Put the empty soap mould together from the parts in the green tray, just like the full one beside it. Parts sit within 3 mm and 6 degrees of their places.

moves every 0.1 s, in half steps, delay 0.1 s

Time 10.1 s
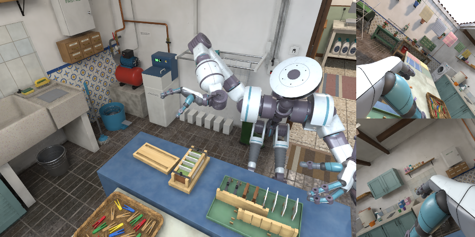C536 R484648488415530457448461576119t521486652i530630654m506630655e530607594 L611668379408532524525500597119t521513652i530370654m506370654e723751411

hold
R500498500 L500496500
R500490502e502488502 L500488502e502488500
R500478502e504476501 L500478502e502476502
R500468502e502466502 L502466502e504466503
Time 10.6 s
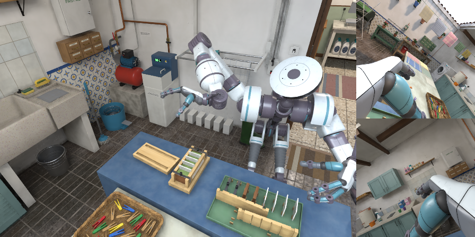C536 R484647488415530457448461576119t521486652i530630654m506630655e530607594 L611666379408532524525500597119t521513652i530370654m506370654e723750411

R502460502e502460502 L500460502e504458503
R500452502e504456503 L500452502e502450502
R500444500498500500500e509454505 L500444500e500446500
R500450500e504456503 L500450500498500500500e500450500
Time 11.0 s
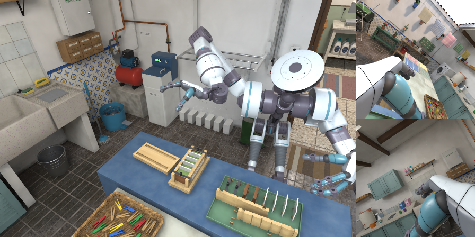C536 R484638488415530457448461576119t521486652i530630654m506630655e531599594 L611657379408532524526500597119t521513652i530370654m506370654e724741411

R502456500e502458502 L500456500e502456504
R500460500e502458502 L500460500e502458504
R500456500e502458502 L500456500e500456502
R500458500e500458502 L500458500e500456504
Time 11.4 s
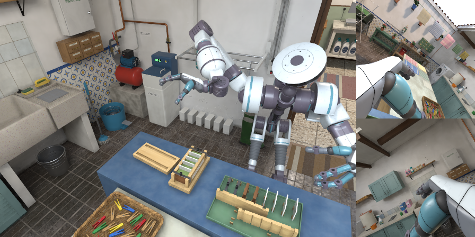C536 R484628488415530457448462576119t521486652i530630654m506630655e532590595 L611647379408532524526501597119t521513652i530370654m506370654e724731411

R500456500e500458502 L500456500e502454504
R500458500e500458500 L500456500e502456504
R500456502e502458502 L500454500e500454504
R500458502e500456502 L500456500e503456506
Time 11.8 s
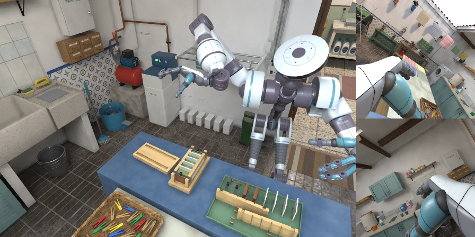C536 R484619488415530457448462576119t521486652i530630654m506630655e532581595 L611638379408532524526501597119t521513652i530370654m506370654e724721412

R500456502e500454500 L502454502e503452506
R502454500e500454500 L502454502e503452506
R502456500e500454500 L500454502e503452508
R500456500e500454500 L500456500e505454509
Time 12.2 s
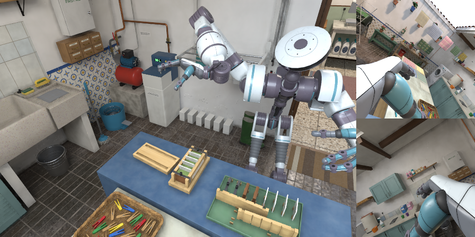C536 R484609489415530457448462576119t521486652i530630654m506630655e533571595 L612628380408532524526501597119t521513652i530370654m506370654e725711413

R500456500e498452500 L500456500e505452509
R500454502e500452500 L500454500e505450509
R500456502498500500500e498452500 L500456500e506452513
R500456502e498450498 L500456500e506452513
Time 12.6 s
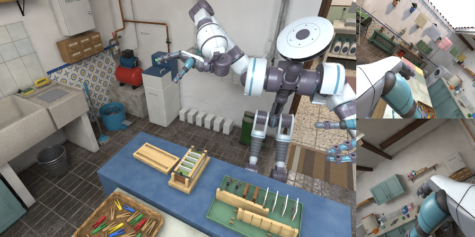C536 R484600489415529457448462577119t521486652i530630654m506630655e532561595 L612618380408532524526501597119t521513652i530370654m506370654e725701415

R500458500e498448496 L500458500e506452515
R500460498e497448494 L500460500e506452517
R500464498e497448492 L500466498e507456521
R500472496502500500500e495450489 L500474496e509460527
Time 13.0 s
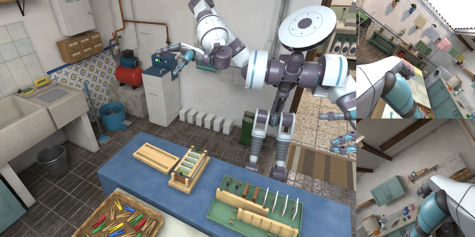C536 R484591489414529457449462577119t521486652i530630654m506630655e532551595 L612609380408532524526501597119t521513652i530370654m506370654e726691418

R499482494e492458487 L500486496e509470525
R497494494502500500500e496474486 L500500496502500500500e504486518
R497504494 L497510494
hold
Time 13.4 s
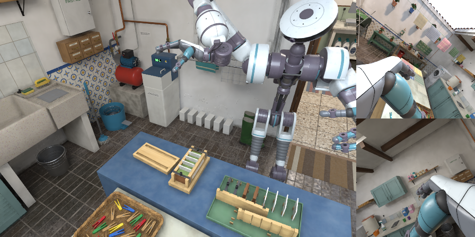C536 R484588488414530458449461576119t521486652i530630654m506630655e531542591 L611608379408532525526500597119t521513652i530370654m506370654e728685423

hold
R502494504500500500500
R502496504
hold
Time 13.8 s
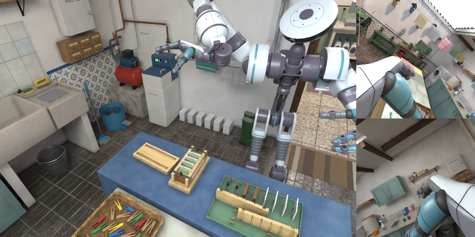C536 R484589488414530458449461576119t521486652i530630654m506630655e531542591 L611608379408532525526500597119t521513652i530370654m506370654e728685423

B499498500
B498494500
B497491500
B496488500
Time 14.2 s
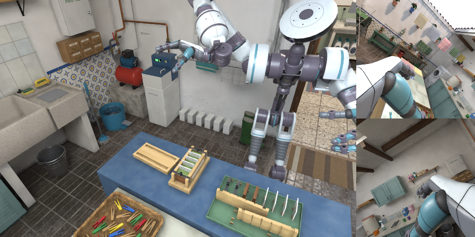C536 R483588488414530458449461576119t521486652i530630654m506630655e530542591 L611608379408531525526500597119t521513652i530370654m506370654e727685424

B495485500
B494481500
B493478500
B493476500
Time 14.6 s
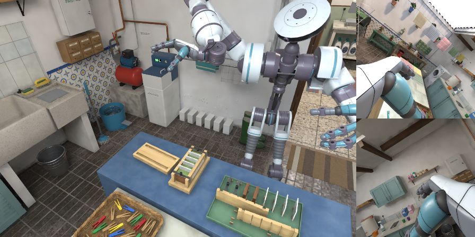C536 R477588493414530458449461576119t521486652i530630654m506630655e525542595 L605608384408531525526500597119t521513652i530370654m506370654e722685427

B492474500
B491472500
B490469501
B489467501
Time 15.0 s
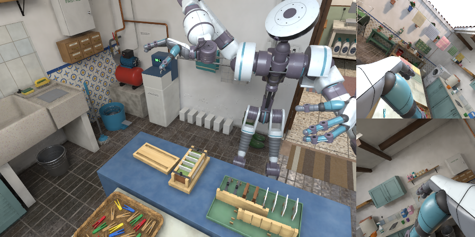C536 R468588499414530458449461576119t521486652i530630654m506630655e516542602 L595608391408531525526500597119t521513652i530370654m506370654e713685434

B489465500
B488463500
B488462500
B487461500
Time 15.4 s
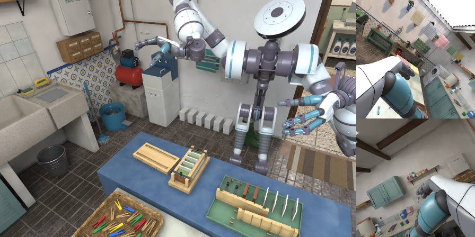C536 R455588509415530458448461576119t521486652i530630654m506630655e504542611 L583608400408531524526500597119t521513652i530370654m506370654e701685443

B487460500
B487459501
B487459501
B487459500
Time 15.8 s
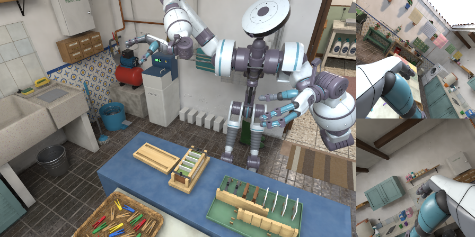C536 R441588519415530457448461576119t521486652i530630654m506630655e489542621 L569608410408531524526500597119t521513652i530370654m506370654e687685454

L500500500 B487459500
B487459500
R500500500 B487460500
B487461500
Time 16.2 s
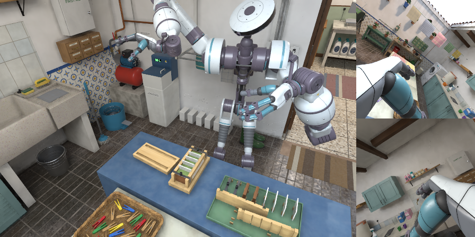C536 R426588529415530457448461576119t521486652i530630654m506630655e475542632 L554608421408532524526500597119t521513652i530370654m506370654e672685464

B488462500
B488463501
B489465501
B489467500
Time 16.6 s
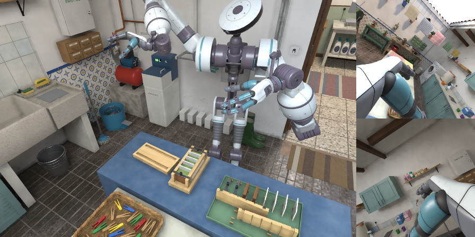C536 R413588539415530457448461576119t521486652i530630654m506630655e461542642 L541608431408532524525500597119t521513652i530370654m506370654e659685474

B490469500
B491471500
B492473500
B492475500
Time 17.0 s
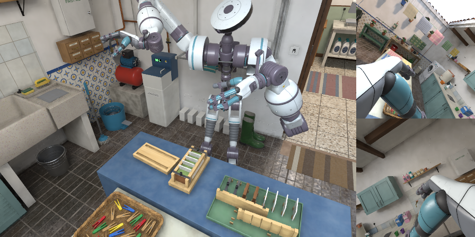C536 R402588547415530457448461576119t521486652i530630654m506630655e450542650 L530608439408532524525500597119t521513652i530370654m506370654e648685483

B493478500
B494481500
B495485500
B496488500
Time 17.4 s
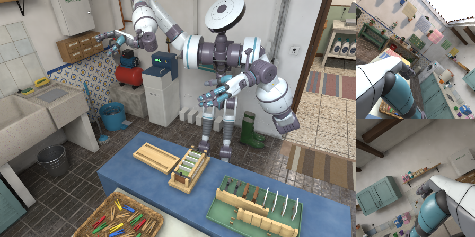C536 R394589553415530457448461576119t521486652i530630654m506630655e442542655 L522608444408532524525500597119t521513652i530370654m506370654e639685488

B497491500
B498493500
hold
hold
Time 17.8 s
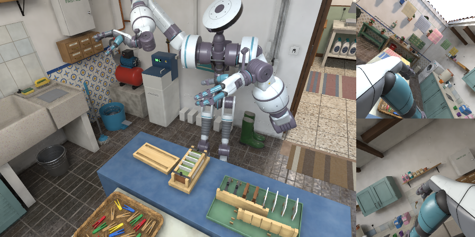C536 R391588555415530457448461576119t521486652i530630654m506630655e438542658 L519608446408532524525500597119t521513652i530370654m506370654e636685491

hold
hold
hold
hold
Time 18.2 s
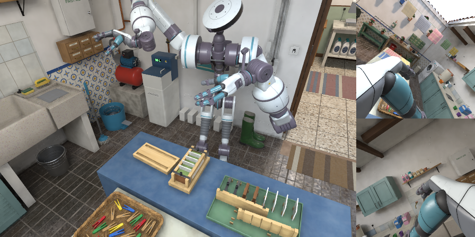C536 R392588554415530457448461576119t521486652i530630654m506630655e438542658 L520608446408531524525500597119t521513652i530370654m506370654e636685491

hold
L509514491500500496500t500498501i500502501m500502500
L523528477497502492500t500495501i500506501m500506500
L538546463495502489500t500491501i500509501m500509500
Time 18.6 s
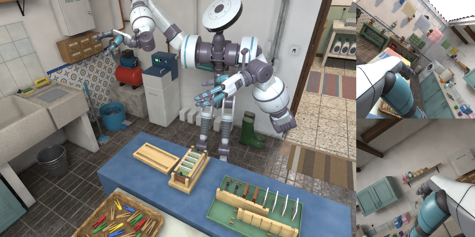C536 R391588555415530457448461576119t521486652i530630654m506630655e438542658 L520610445409533524525500597119t521512652i530372654m506371654e636685491

L545554456494504487500t500490501i500510500m500511500
L550564450494504483500t500489500i500509500m500511500
L554570445494504481500t500489500i500510500m500511500
L556572445494504481500t500489500i500510500m500511500
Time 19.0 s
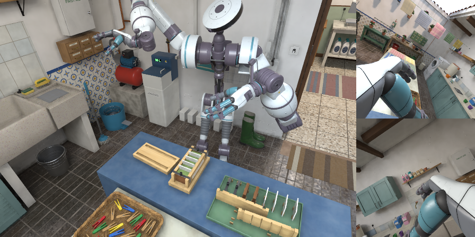C536 R392588555415530457448461576119t521486652i530630654m506630655e438542658 L530622436414544525528501596095t522500653i530385655m506384654e645686494

L556572445494504481500t500489500i500511500m500511500
L556572445492502481500t500489500i500511500m500511500
L556572445492502481500t500490500i500511500m500511500
L556572445494504481500t500490500i500511500m500511500
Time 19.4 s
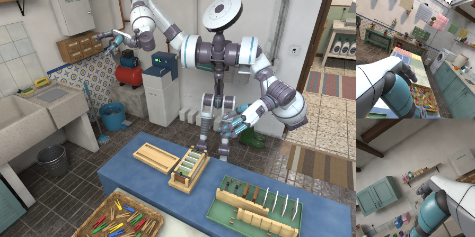C536 R391588555415530457448461576119t521486652i530630654m506630655e438542658 L542638425421556525531502595068t522486653i530398655m506398654e653686497

L556572445493504479500t500491500i500511500m500511500
L554574445491502479500t500491500i500511500m500511500
L554572445492502481500t500491500i500511500m500511500
L556572445494504481500t500490500i500506500m500505500
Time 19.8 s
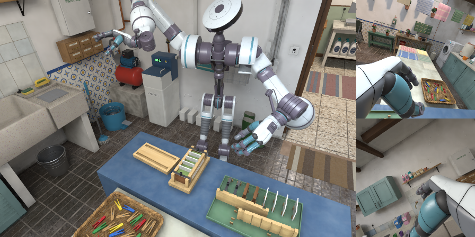C536 R391588555415530457448461576119t521486652i530630654m506630655e438542658 L554654413431568523534502594043t522475653i530412655m506412655e659685498

L556572445493504479500t500492500i500505500m500505500
L554574445491502479500t500495499i500506499m500503499
L554574445492502481500t499500500i500502500m500501500
L554572445492504481500t500501500
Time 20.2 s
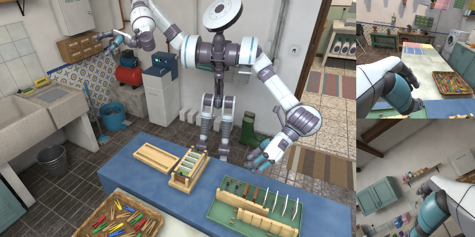C536 R391588555415530457448461576119t521486652i530630654m506630655e438542658 L567670402442578522537502593027t522467653i530420654m506418654e662683499

L554572445491504479500t500493499i500503499m500502500
L554572445491502479500t500498500i500499500m500501500
L556572445492502481500
L552576447492502481500
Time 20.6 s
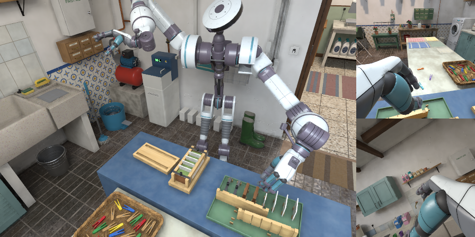C536 R391588555415530457448461576119t521486652i530630654m506630655e438542658 L579685390454587519540501592024t522464653i530420654m506419654e662681498

L550578450492502481500
L541580457494502483500t500501500
L534584466494502487500
L521588477495502491500
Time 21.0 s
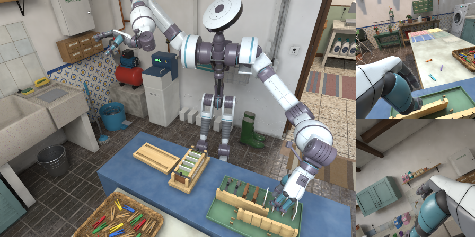C536 R391588555415530457448461576119t521486652i530630654m506630655e438542658 L589702380465592517542500591026t521465653i530419655m506419654e660681497

L512586486
L505568493
L504548498
L500522500
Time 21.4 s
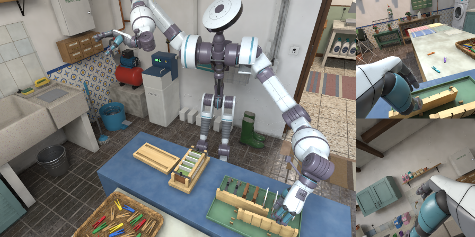C536 R391588555415530457448461576119t521486652i530630654m506630655e438542658 L592718378468593516543500590027t521466653i530419655m506419654e657685498

hold
L498500502500500498500
L500502500
L500504500
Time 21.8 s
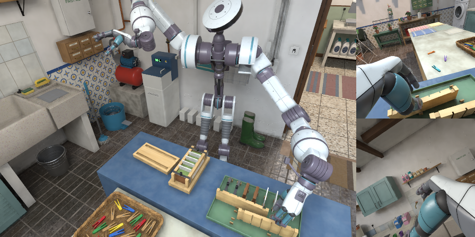C536 R391588555415530457448461576119t521486652i530630654m506630655e438542658 L592720378469594515543500590027t521466653i530419655m506419654e657686498

L498516498
L496530499
L494544499502500500500e492508501
L494550499
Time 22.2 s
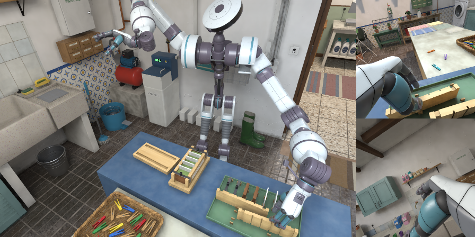C536 R391588555415530457448461576119t521486652i530630654m506630655e438542658 L592723377469594515543500590027t521466653i530419655m506419654e656687498

L496550499
L496548499
L500538498500500500500
L500530500
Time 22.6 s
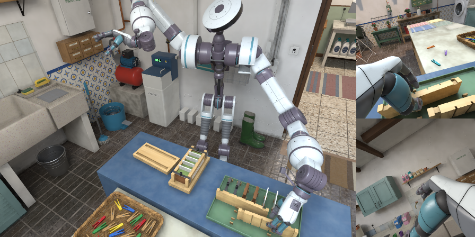C536 R391588555415530457448461576119t521486652i530630654m506630655e438542658 L591735377469594516543499590027t521466653i530419655m506419654e654689499

L500526500
L498524500
L500514500
hold
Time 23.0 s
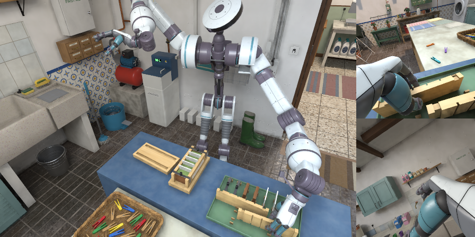C536 R391588555415530457448461576119t521486652i530630654m506630655e438542658 L590740377469594516543499590027t521466653i530419655m506419654e652691499

hold
hold
Lt500499500i500502500m500501500
Lt500495500i500505500m500505500
Li500505500
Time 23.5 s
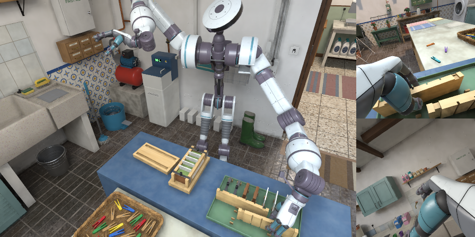C536 R391588555415530457448461576119t521486652i530630654m506630655e438542658 L591740377469594516543499590026t521466653i530419655m506419654e652691499

Lt500496500i500505500m500505500
Lt500496500i500505500m500505500
Lt500496500i500505500m500505500
Lt500496500i500506500m500505500
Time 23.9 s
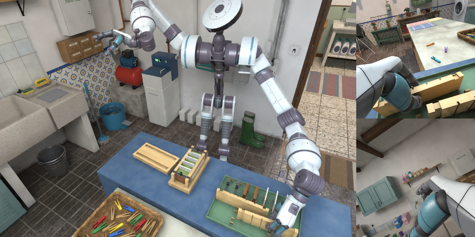C536 R391588555415530457448461576119t521486652i530630654m506630655e438542658 L591740377469594516543499590014t521460653i530426655m506425654e652691499

Lt500496499i500503499m500501499
Lt501487496i500508497m500503498
Lt502478493i500512495m500505497
L500498500t502477492i500514494m500507497
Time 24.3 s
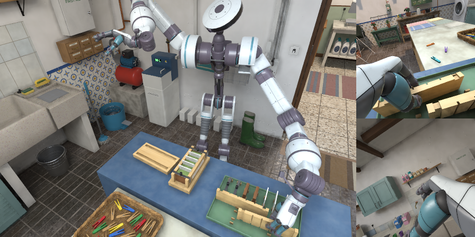C536 R391588555415530457448461576119t521486652i530630654m506630655e438542658 L591740377469594516543499590012t521459653i530427655m506426654e652691499

L500482500t502477492i499516494m500508497
L500462500
L498434500
L497416504m501508497
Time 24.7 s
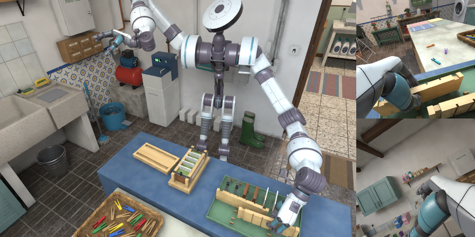C536 R391588554415530457448461576119t521486652i530630654m506630655e438542658 L591735377469594516543499590010t521458653i529428655m505427654e653690499

L491406509
L484408518
L466420532502502500500e520482500
L449434547
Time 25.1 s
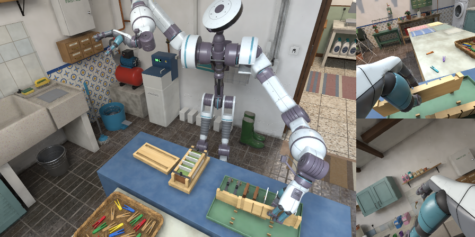C536 R391588555415530457448461576119t521486652i530630654m506630655e438542658 L588717380469594516543499590010t521458653i529428655m506427654e657686498

L437454560500504500500
L428472569500504500500
L423490576
L421496576502504500500
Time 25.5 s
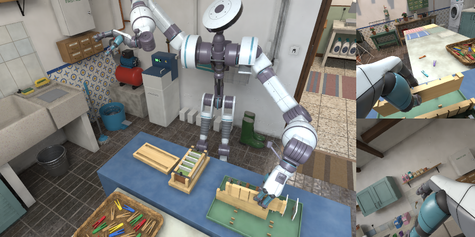C536 R391588555415530457448461576119t521486652i530630654m506630655e438542658 L574708393470594516545499589010t521458653i529428655m506427654e660687500

L421500576
L420498574500504500500
L421500576
L421500578502504500500e487518508
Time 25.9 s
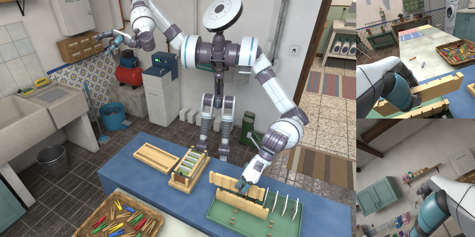C536 R391588555415530457448461576119t521486652i530630654m506630655e438542658 L558708408471594516547499588010t521458653i529428655m506427654e659692503

L421498576e482516504
L420498574500504500500
L421504576
L421500576502504500500
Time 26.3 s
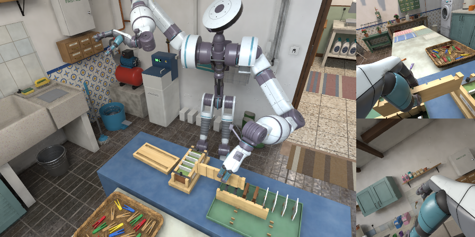C536 R391588555415530457448461576119t521486652i530630654m506630655e438542658 L541708424472594517548499588010t521458653i529428655m506427654e655696504

L421498576
L421498576500504500500
L421500578500504500500
L421498576500504500500
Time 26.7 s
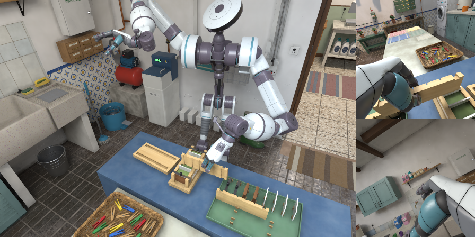C536 R391588555415530457448461576119t521486652i530630654m506630655e438542658 L524708440472595518550499586010t521458653i529428655m506427654e647701504

L421500576500504500500
L421500576
L421500576500504500500e443514499
L421498576e441512497
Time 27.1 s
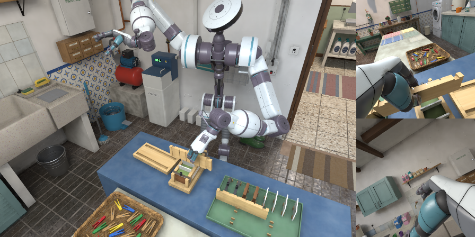C536 R391588555415530457448461576119t521486652i530630654m506630655e438542658 L508708456473595518552499585010t521458653i529428655m506427654e636705505

L421498576500504500500
L421500576
L421498576500504500500
L421500578
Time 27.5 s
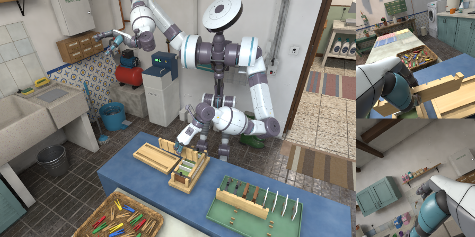C536 R391588555415530457448461576119t521486652i530630654m506630655e438542658 L491708472473595518554499584010t521458653i529428655m506427654e623708505

L421500578500502498500
L423500576500504498500e425504509
L424500574e429502511
L428506569e433504516
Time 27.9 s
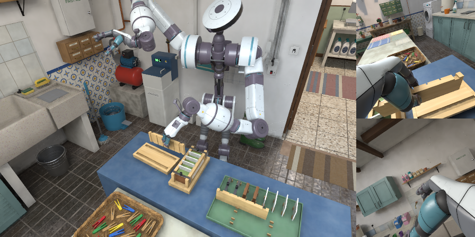C536 R391588555415530457448461576119t521486652i530630654m506630655e438542658 L474709488475595519556498583010t521458653i529428655m506427654e607710507

L439522560500502500500e446512521
L453536546e466518522
L473550527
L489550511500502502500
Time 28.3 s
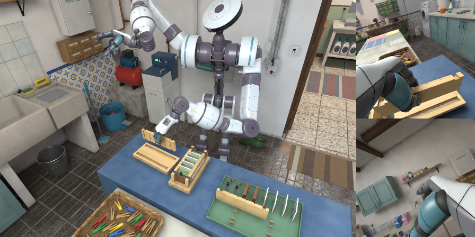C536 R391589555415530457448461576119t521486652i530630654m506630655e438542658 L462714499476595519557498582010t521458653i529428655m506427654e595712510

L498550502
L500548500
L500544502
L500536500
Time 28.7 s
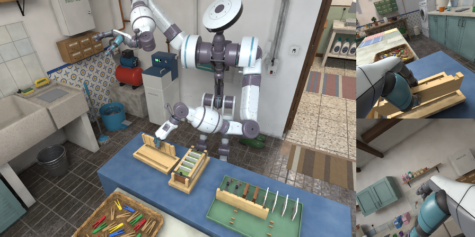C536 R392588555415530457448461576119t521486652i530630654m506630655e438542658 L462725500475595519558498582010t521458653i529428655m506427654e597717514

L502522500
hold
hold
hold
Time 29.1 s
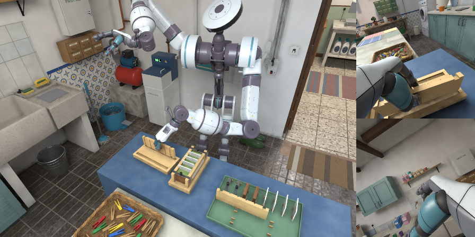C536 R391588555415530457448461576119t521486652i530630654m506630655e438542658 L462729500475595519558498582010t521458653i529428655m506427654e599719516

hold
L502504504498498500500
L505508505
L509510507498498502500
L509508507
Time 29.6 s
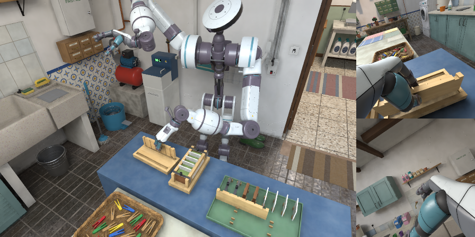C536 R391588555415530457448461576119t521486652i530630654m506630655e438542658 L462730500475595518557499582010t521458653i529428655m506427654e599720517

Le510502501
hold
hold
hold
